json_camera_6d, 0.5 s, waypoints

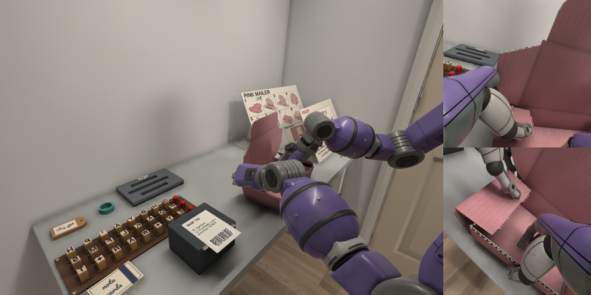R 232 139 747, 24 96 18, -84 11 54, 21, tips 15 27 123, 14 84 125, 6 43 71, -10 40 63. L 100 98 723, 28 34 90, 92 17 -35, 44, tips 19 -17 124, 20 -76 125, 4 -77 125, -12 -73 122. Base. Camera 449, 1 -92 -39
{"right": {"position": [0.232, 0.139, 0.747], "rotation": [-0.496, 0.276, -0.823, -0.836, 0.106, 0.539], "gripper": 0.021, "thumb": [0.015, 0.027, 0.123], "index": [0.014, 0.084, 0.125], "middle": [0.006, 0.043, 0.071], "ring": [-0.010, 0.040, 0.063]}, "left": {"position": [0.100, 0.098, 0.723], "rotation": [0.276, -0.923, 0.270, 0.921, 0.173, -0.349], "gripper": 0.044, "thumb": [0.019, -0.017, 0.124], "index": [0.020, -0.076, 0.125], "middle": [0.004, -0.077, 0.125], "ring": [-0.012, -0.073, 0.122]}, "base": [0.000, 0.000, 0.000]}

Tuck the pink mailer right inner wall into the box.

{"right": {"position": [0.229, 0.125, 0.743], "rotation": [-0.496, 0.276, -0.823, -0.836, 0.106, 0.539], "gripper": 0.024, "thumb": [0.015, 0.022, 0.124], "index": [0.015, 0.077, 0.125], "middle": [0.006, 0.043, 0.074], "ring": [-0.010, 0.040, 0.066]}, "left": {"position": [0.103, 0.102, 0.727], "rotation": [0.281, -0.917, 0.284, 0.920, 0.174, -0.351], "gripper": 0.045, "thumb": [0.015, -0.015, 0.124], "index": [0.021, -0.075, 0.125], "middle": [0.004, -0.076, 0.125], "ring": [-0.012, -0.071, 0.122]}, "base": [0.000, 0.000, 0.000]}
